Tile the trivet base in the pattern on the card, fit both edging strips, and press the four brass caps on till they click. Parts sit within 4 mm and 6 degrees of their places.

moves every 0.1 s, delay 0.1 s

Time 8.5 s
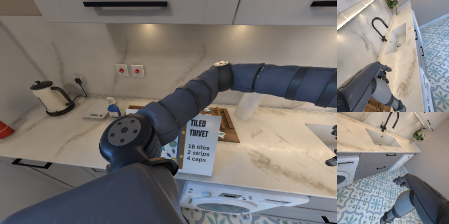C543 R633581173500600500591500542096t515488623i521606624m504606625r487607622l472604602e572589123 L618571292500600500409500458071t515512623i516395624m506456578r490460572l479463572e544542342 E566543

Lr500500499l501500498
L500501499498500500500
L499502496496499500500l500499498
L498504493492498501500e498499502
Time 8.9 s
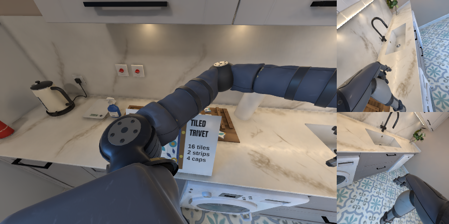C543 R633581173500600500591500542096t515488623i521606624m504606625r487607622l472604602e572589123 L618571291500600498409499458072t515512623i515394624m506456574r490460566l479462561e544542342 E566543

L498506490488498502500e496498504
L498507488484497502500e495502506
L497506484480495502500e494503507
L495505481476493504500e493503508
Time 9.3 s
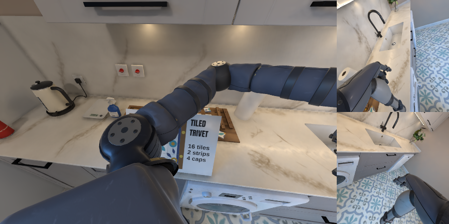C543 R633581173500600500591500542096t515488623i521606624m504606625r487607622l472604602e572589123 L617574286498598479411489455072t515512623i515394624m506456574r490459566l479461560e542542343 E566543

L495503479472492505500e492503509
L495501477469489507500e490502510
L494496476466487509500e490503510
L495490477462484511500e489505511
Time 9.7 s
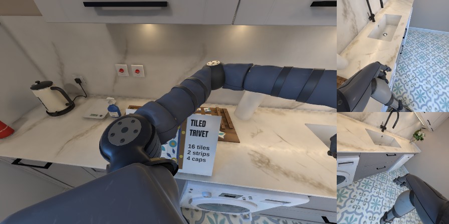C543 R633580174500600500591500542096t515488623i521606624m504606625r487607622l472604602e572589123 L615574275497580440420462453072t515512623i515394624m506456574r490459566l479461560e539543347 E566543

L497484479458481513500e487503512
L500478484456478516500e485504513
L505471491454476519500e486505512
L509467499451475522500e486507512
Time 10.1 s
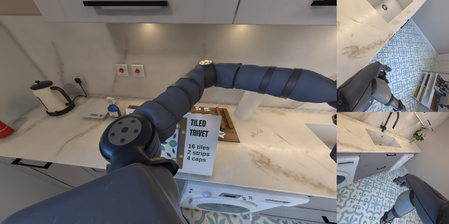C543 R633580173500600500591500542096t515488623i521606624m504606625r487607622l472604602e573589123 L615564265509531406444423469072t515512623i515394624m506456574r490459566l479461560e534544351 E566543

L514465509449473525500e483505513
L519465521447471528500e482506513
L524467534446470529500e482505512
L526473547445470530500e481505512
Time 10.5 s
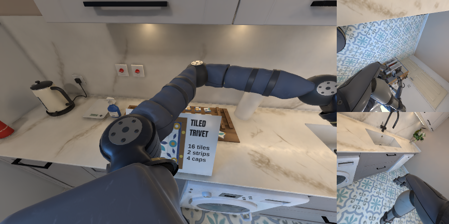C543 R633581174500600500591500542096t515488623i521606624m504606625r487607622l472604602e573589123 L622550269543477413476404514072t515512623i515394624m506456574r490459566l479461560e527547356 E566543

L527482558444469531500
L526493568442469532500
L522505575442469531500
L516516579442469529500
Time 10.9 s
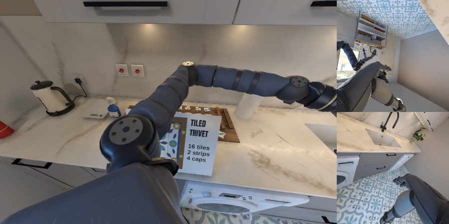C543 R633581173500600500591500542096t515488623i521606624m504606625r487607622l472604602e573589123 L635541295587458475492438578072t515512623i515394624m506456574r490459566l479461560e520549361 E566543

L508527580443468528500
L500537578444468526500
L491544574446467524500
L483551567448467522500
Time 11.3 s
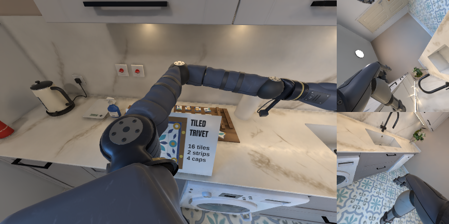C543 R633581173500600500591500542096t515488623i521606624m504606625r487607622l472604602e573589123 L638556335589512543456515588072t515512623i515394624m506456574r490459566l479461560e511550365 E566543

L476553559451467520500
L469554550455467519500e483506505
Re500499501 L465552541459467517500e484502504
Re500500499 L462549533463468516500e486501503
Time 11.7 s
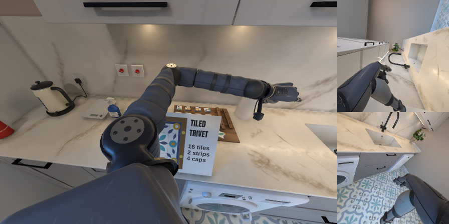C543 R633581173500600500591500542096t515488623i521606624m504606625r487607622l472604602e572589123 L628578358559563551419542541072t515512623i515394624m506456574r490459566l479461560e503553367 E566543

L461544525467470515500e486503503
L462538518472472513500e489502503
Re500499500 L464534512476475512500e490500502
L467529509479478511500e491501502
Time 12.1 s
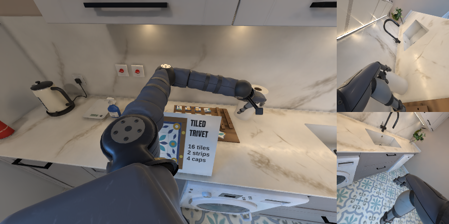C543 R633581173500600500591500542096t515488623i521606624m504606625r487607622l472604602e572589123 L608601369520595526407526476072t515512623i515394624m506456574r490459566l479461560e497554368 E566543

L471523505483481510500e493502502
L476518503487484508500e495501502
L481514501490488507500e496500502
L487508500493491505500e498500500
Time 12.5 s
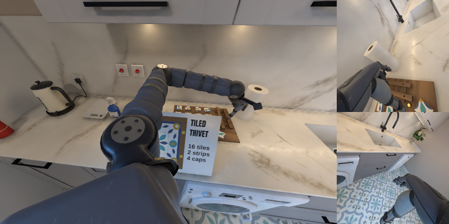C543 R633581173500600500591500542096t515488623i521606624m504606625r487607622l472604602e572589123 L596609370505600507414508450072t515512623i515394624m506456574r490459566l479461560e493554369 E566543

L493504500496495503500e499500501
L497502500e500499500
hold
hold
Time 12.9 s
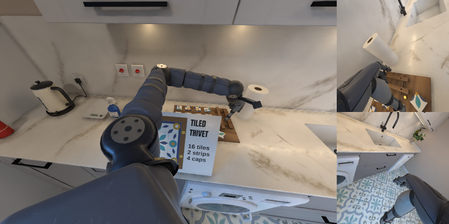C543 R633581173500600500591500542096t515488623i521606624m504606625r487607622l472604602e572589123 L592612369500600500418500443072t515512623i515394624m506456574r490459566l479461560e493554369 E566543

hold
L488502505500497500500t500492502i500508502
L475505511500494500500t500488501i500511501
L461507517500492500500t500489501i500512501
L454508520500491500500t500489500i500512500
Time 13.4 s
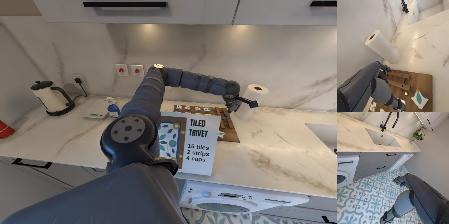C543 R633581174500600500591500542096t515488623i521606624m504606625r487607622l472604602e572589123 L587613372500600500421500439061t515505625i515402626m506456574r490459566l479461560e487555370 E566543

L450509521500490500500t500489500i500513500
L451510521500489500500t500489500i500512500
L451510521500489500500t500489500i500512500
L452509521500489500500t500490500i500505500
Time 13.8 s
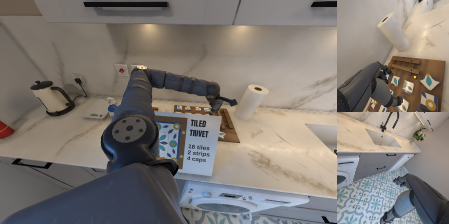C543 R633581173500600500591500542096t515488623i521606624m504606625r487607622l472604602e573589123 L567617380500600500430500428039t515492625i516418625m506456574r490459566l479461560e470556368 E566543

L451509521500489501500t500492500i500505500
L451509521500489501500t500493499i500510499m500500499r500500499l500500499
L450510521500490500500t500500499i500502500m500501500r500501500
L451510521500490500500t500493499i500507499
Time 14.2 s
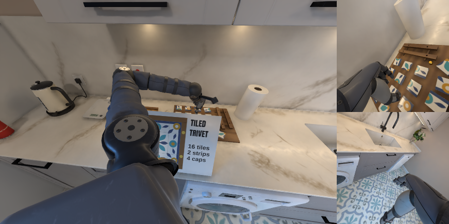C543 R633581173500600500591500542096t515488623i521606624m504606625r487607622l472604602e572589123 L546621389500600500443500418024t515481624i515427625m506456574r490459566l479461560e453555364 E566543

L451510521500489500500t500501500i500496500m500500501r500500501e468499484
L451509521500489500500e469500483
L451509521500489500500e471499483
L451509522500489500500e474498483
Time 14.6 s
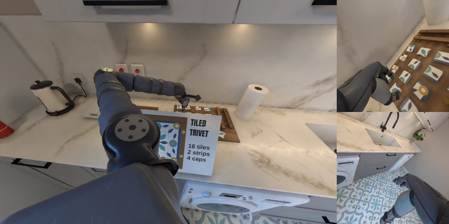C543 R633580173500600500591500542096t515488623i521606624m504606625r487607622l472604602e573588123 L525624398500600500456500410022t515479624i516427625m506457575r490460566l479461559e438553356 E566543

L451510522500490500500e478498483
L451509521500490501500e480498484
L451509521500489501500
L451509521500489500500
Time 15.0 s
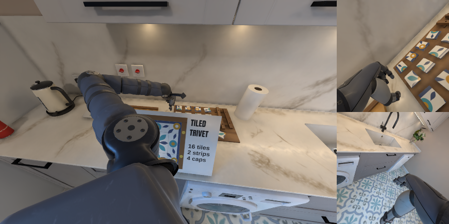C543 R633581173500600500591500542096t515488623i521606624m504606625r487607622l472604602e573589123 L507628406500600500469500405024t515481624i516426625m506457575r490460566l479461559e428553349 E566543

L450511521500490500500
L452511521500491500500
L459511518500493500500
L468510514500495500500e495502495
